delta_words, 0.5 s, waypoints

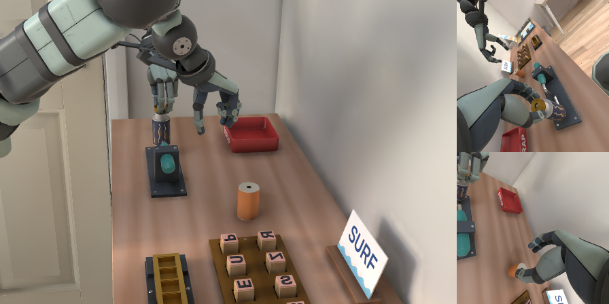R -12 422 999, 0 100 0, 74 0 68, 45, tips 13 10 104, 20 68 105, 5 68 105, -9 34 55. L -131 478 1224, 0 100 -1, -46 1 89, 22, tips 12 -23 104, 20 -57 105, 5 -58 105, -8 -34 50. Base. Camera 1415, 1 43 90, 100 -3 0

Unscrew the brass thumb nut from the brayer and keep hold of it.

R right 0 cw 1 close 1t500500500i500500500m500499500r500500500 L up 1 near 3 ccw 64 tipleft 1 close 14t503484494i498508498m500510496r500499497 B500500500
